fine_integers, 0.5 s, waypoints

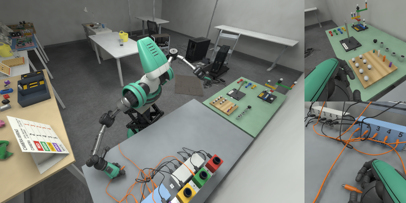R 242 -560 795, 3 50 -86, 100 -6 0, 12, tips 17 28 107, 17 66 108, 6 44 74, -10 41 66, -22 39 60. L 440 470 990, 44 -20 -88, -42 -91 0, 14, tips 17 -27 107, 17 -68 108, 6 -43 74, -10 -40 66, -21 -39 59. Base. Camera 600 -716 1748, -43 60 -68, 80 60 2
24203,-55957,79491,-19927,-18683,-5383,1216,1699,2777,10659,1731,6633,10773,605,4354,7393,-1027,4054,6624,-2165,3870,5952,44000,47026,99045,28763,-6374,7436,1354,1674,-2701,10653,1728,-6790,10823,600,-4320,7383,-978,-3998,6645,-2149,-3938,5903,0,0,0

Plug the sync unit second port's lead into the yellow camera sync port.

24243,-55573,77266,-19929,-18687,-5383,1184,1692,2799,10657,1705,6666,10762,653,4345,7448,-1031,4061,6628,-2140,3866,5955,44009,47015,99046,28762,-6374,7434,1347,1680,-2707,10653,1712,-6810,10821,599,-4323,7395,-981,-3991,6642,-2146,-3939,5881,-1,-3,1
